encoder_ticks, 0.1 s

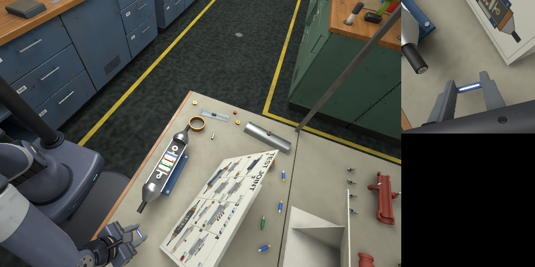R joints 24 35 107 52 48 55, 455 -33 60, 28 52 -81, 88 -47 -1, 35. Torso joints 455. Base. Camera 620 -65 785, -13 55 -83, 94 34 8
2323,2447,3271,2639,2599,2672,35,455,0,0,2048

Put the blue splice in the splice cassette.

2323,2434,3277,2643,2598,2667,30,455,0,0,2048
